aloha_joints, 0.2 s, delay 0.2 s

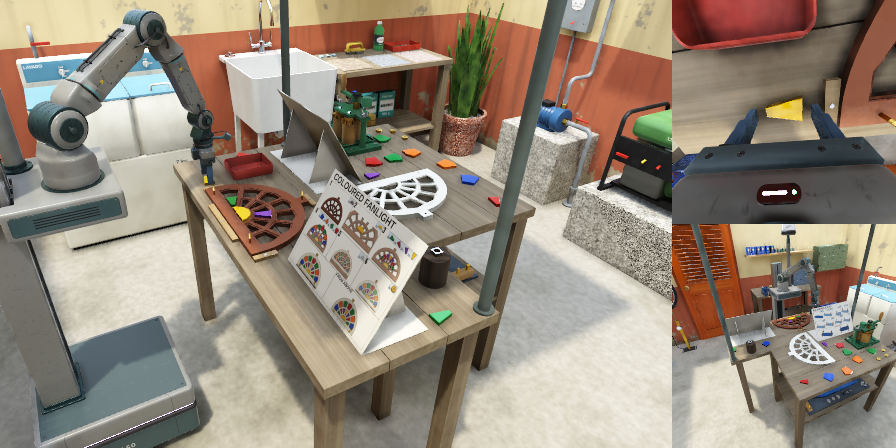R joints -27 53 -3 107 7 20 22, 497 203 26, 0 0 -100, -6 -100 0, 76. Torso joints 615. Base. Camera 40 -1469 870, 44 72 -53, 86 -51 3
[-0.474, 0.920, -0.050, 1.872, 0.125, 0.349, 0.386, 0.69, 0.615, 0.000, 0.000, 0.000]

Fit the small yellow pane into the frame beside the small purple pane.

[-0.472, 0.943, -0.048, 1.863, 0.126, 0.334, 0.384, 0.69, 0.615, 0.000, 0.000, 0.000]
